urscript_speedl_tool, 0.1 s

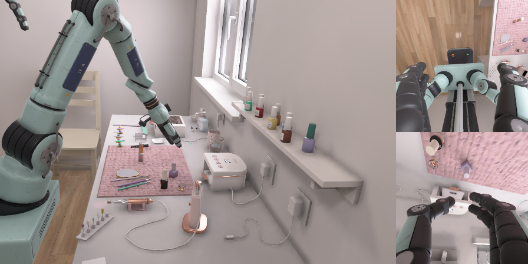R -59 452 1221, 50 84 20, -37 0 93, 30, tips 0 -27 177, 15 25 178, -15 26 178. L -665 42 1100, 0 100 0, 98 0 18, 152, tips 0 92 177, 15 -91 178, -15 -91 178. Camera 629, 2 32 95, 100 -7 0

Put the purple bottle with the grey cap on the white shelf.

speedl(in_tool([0.070, 0.008, 0.115, 0.00, 0.00, 0.00]), a=5) # right
rq_move(204) # right
set_thumb([0.000, 0.000, 0.000]) # right
set_index([0.000, 0.000, 0.000]) # right
set_middle([0.000, 0.000, 0.000]) # right
speedl(in_tool([0.000, 0.000, 0.000, 0.00, 0.00, 0.00]), a=5) # left
rq_move(0) # left
set_thumb([0.000, 0.000, 0.000]) # left
set_index([0.000, 0.000, 0.000]) # left
set_middle([0.000, 0.000, 0.000]) # left
